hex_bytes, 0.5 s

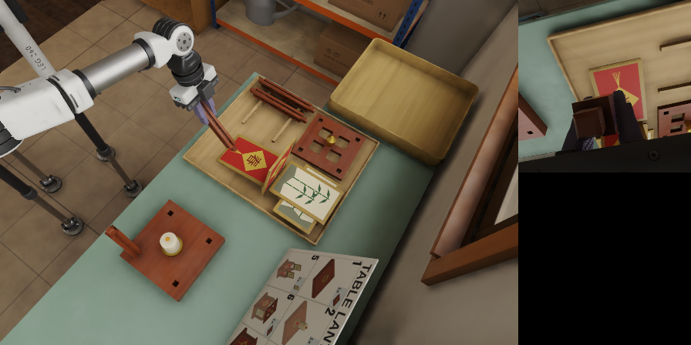R -101 720 521, 23 96 -15, 56 0 83, 22. Base. Camera 875, 4 89 45, 100 -4 0

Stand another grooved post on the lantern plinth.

87F5F16E27FEA867F8FFF800800800
